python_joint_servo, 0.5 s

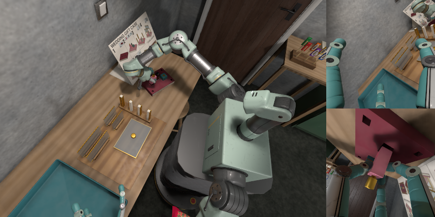R joints 107 33 -134 83 -123 123 -146, 469 -400 82, -39 -55 -74, 81 -59 0, 24, tips 0 -26 147, 16 9 145, -12 9 146. L joints 19 46 32 119 -103 87 -142, 458 338 322, 68 -73 -7, -73 -68 -10, 142, tips 0 82 147, 71 -41 147, -71 -41 147. Torso joints 280. Camera 332 302 928, 1 -50 -86, -96 -24 13
right.servo_j([1.861, 0.582, -2.347, 1.449, -2.139, 2.146, -2.548])
right.gripper.move(0.024)
right.move_thumb(0.000, -0.026, 0.147)
right.move_index(0.016, 0.009, 0.145)
right.move_middle(-0.012, 0.009, 0.146)
left.servo_j([0.333, 0.805, 0.561, 2.073, -1.791, 1.523, -2.478])
left.gripper.move(0.142)
left.move_thumb(0.000, 0.082, 0.147)
left.move_index(0.071, -0.041, 0.147)
left.move_middle(-0.071, -0.041, 0.147)
torso.move(0.280)

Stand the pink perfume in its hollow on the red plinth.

right.servo_j([1.845, 0.578, -2.347, 1.391, -2.107, 2.155, -2.587])
right.gripper.move(0.008)
right.move_thumb(0.000, -0.014, 0.143)
right.move_index(0.017, 0.004, 0.144)
right.move_middle(-0.009, -0.001, 0.142)
